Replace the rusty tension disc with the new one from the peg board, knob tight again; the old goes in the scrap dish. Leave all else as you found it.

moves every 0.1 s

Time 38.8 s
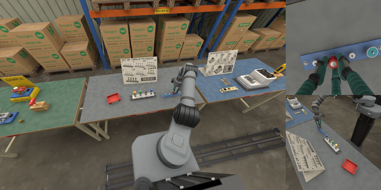C553 R589710418500600500424500434026e576602371

hold
hold
R500500500500500500513
hold
hold
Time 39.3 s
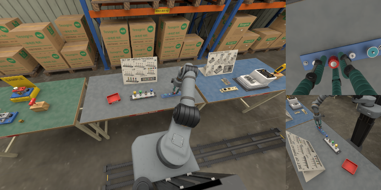C553 R589710418500600500424500435038e576602371

hold
R500498500
R500490500
R498480499500500500494
R491470499
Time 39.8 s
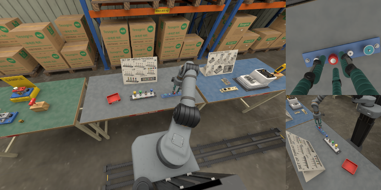C553 R588704417500600500424500435037e576599370

R481466499
R466471498
R454479497
R447486497
R447491497
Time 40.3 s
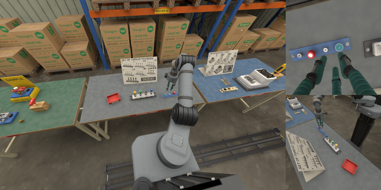C553 R566692416500600501424500435034e564583369

R446494497
R446495496
R445495496
R445495496
R445494497
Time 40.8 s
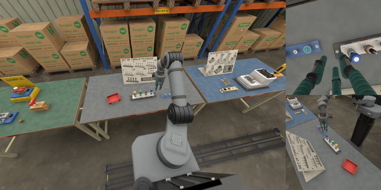C553 R540689414500600500424500435034e544578368

R446495497e468499497
R447497497
R450500497
R459509497
R473519498
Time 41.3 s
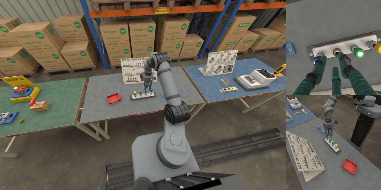C553 R512690412500600500424500435034e527580368

R488526500
R498529500
R501524500
R500516500
R499510500
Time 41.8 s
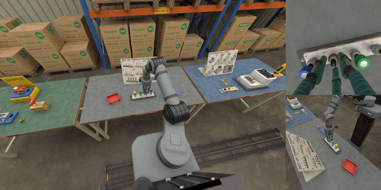C553 R510703412500600500424500435034e524589371

R500506500
R500504500
hold
hold
R500499500
hold
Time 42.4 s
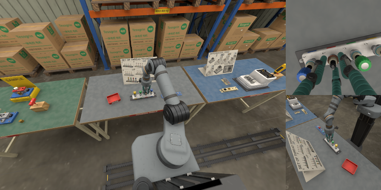C553 R509704412500600500424500435034e523590372

hold
R501500500500499500493
R501501500500499500481
hold
hold
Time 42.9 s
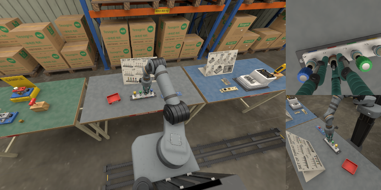C553 R510704412500600500425500434021e524590372

hold
R500499500
R500495500
R500489500500500500494
R500483500
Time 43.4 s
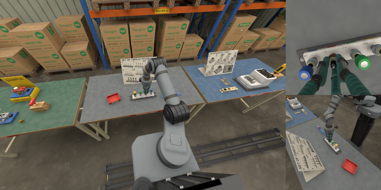C553 R510702412500600500425500434019e524588371

R500478500
R500476500
R502476500
R509479500
R519482501
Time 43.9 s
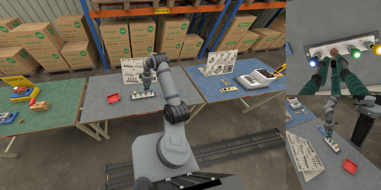C553 R511689412500600500425500434019e526580368

R534491502
R547501502
R554507502
R555509502
R554509502
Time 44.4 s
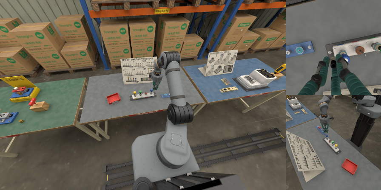C553 R532689413499600500425500434019e542578368

R554509502
R553509502
R554511503
R551515502
R547519502
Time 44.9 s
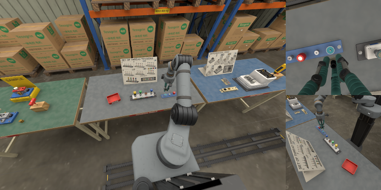C553 R564696415499600499425499434019e561585370

R536522502
R524522501
R512518501
R505514501
R501509500
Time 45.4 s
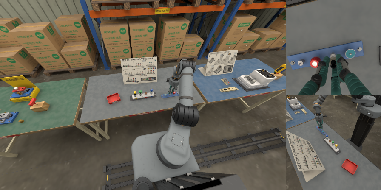C553 R576705415499600500425499434019e569594371

R500506500
hold
hold
R500500500
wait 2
R500502500
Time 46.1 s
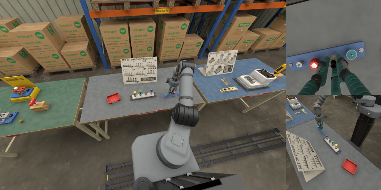C553 R576708415500600500425500434019e569595372

R500504500
R500505500
R500506500
R500507500
R499507500
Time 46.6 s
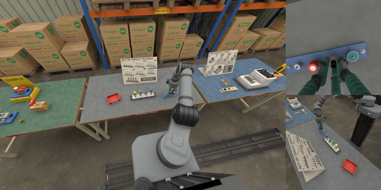C553 R576711415500600500425500434019e569597372

hold
R500502500
hold
hold
R500501500500500499514
hold
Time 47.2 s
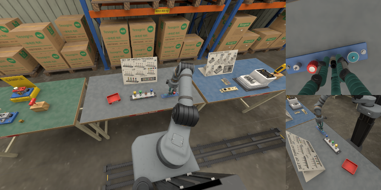C553 R576712415500600500425500434021e569598373

R500501500500500500500
R500500500
hold
hold
R500497500
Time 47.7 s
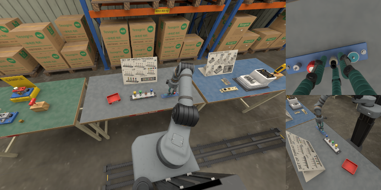C553 R576712415500600500425500434033e569598373

R500493500
R500486500
R500478500
R495471500500500500505
R487468499
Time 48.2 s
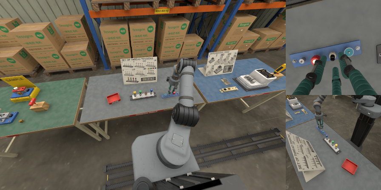C553 R575701415500600501425501434037e568591371

R474470499
R459477499
R450485499
R447491498e469492498
R447494498e468495499
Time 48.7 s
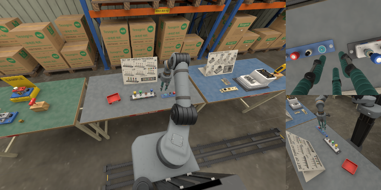C553 R551691414501600500425501434039e554580368

R447495497
R446495498
R445495498
R447496498
R448497498
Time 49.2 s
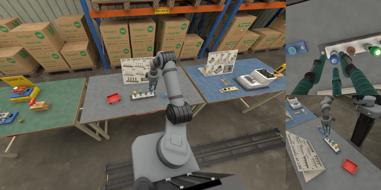C553 R522688413501600500425501434039e535578368

R455504498
R467513499
R481523499
R494530501
R500530500
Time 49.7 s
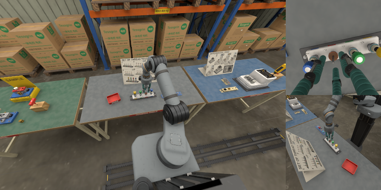C553 R510699412501600500425500434039e523585370

R501523500
R500515500
R500509500
R501505500
R501502501
